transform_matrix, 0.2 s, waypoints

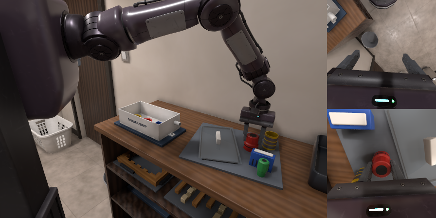R 85 -746 56, 0 0 -100, 63 78 0, 43. L 511 23 303, 0 0 -100, 0 100 0, 110. Base. Camera -477 -309 442, 91 -14 -38, -15 -99 0
right matrix: -0.776 0.631 -0.001 0.085 0.631 0.776 -0.001 -0.746 0.000 -0.001 -1.000 0.056; gripper: 0.043
left matrix: -1.000 0.001 -0.002 0.511 0.001 1.000 0.002 0.023 0.002 0.002 -1.000 0.303; gripper: 0.110
base: 0.000 0.000 0.000

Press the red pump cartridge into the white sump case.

right matrix: -0.776 0.631 -0.002 0.086 0.631 0.776 0.001 -0.746 0.002 0.000 -1.000 0.080; gripper: 0.033
left matrix: -1.000 0.000 -0.001 0.511 0.000 1.000 0.001 0.022 0.001 0.001 -1.000 0.303
